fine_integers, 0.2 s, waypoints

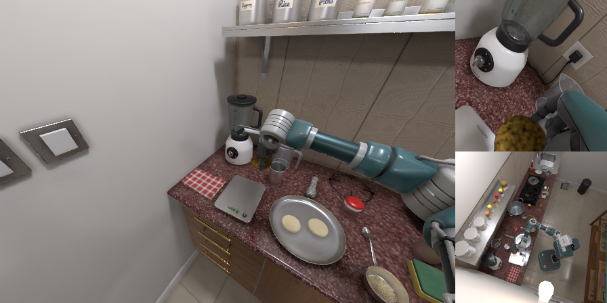R 615 -83 1063, 2 2 -100, 99 -13 2, 48, tips 15 5 124, 15 91 126, 6 45 63, -10 42 56, -22 42 51. Base. Head 5 35. Camera 142 8 1431, 81 7 -58, 9 -100 0
61485,-8301,106341,-23623,-20666,-408,4828,1474,470,12428,1516,9105,12569,640,4493,6277,-969,4217,5581,-2223,4226,5060,0,0,0,870,6110

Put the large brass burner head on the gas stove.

61500,-8565,106365,-23554,-20792,-467,3367,1598,2581,12314,1610,7206,12568,642,4498,6274,-980,4195,5612,-2181,4188,5097,-954,-4353,-526,840,6109
